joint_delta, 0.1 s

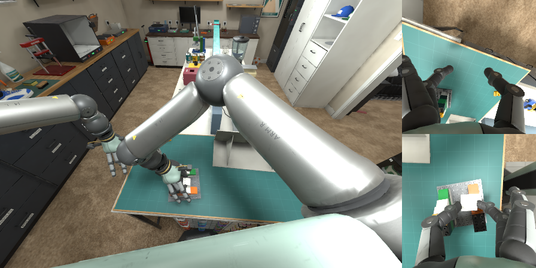R joints 106 -20 -122 94 -74 24 25, 369 27 131, -5 -40 -91, -99 14 -1, 24, tips 0 -22 144, 23 80 145, 0 20 146, -23 79 145. L joints 107 46 -126 97 -64 8 -37, 540 318 138, 0 -1 -100, 100 6 0, 60, tips 0 39 145, 23 -103 129, 0 -39 147, -23 -100 131. Torso joints 875. Base. Camera 133 -7 718, 64 -10 -76, -15 -99 0

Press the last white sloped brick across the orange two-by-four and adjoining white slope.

R479474515471472486461485t500529485i500500500m500456473r500501500 L499497500498500501501499t500501500i500501500m500500500r500497497 B500500500
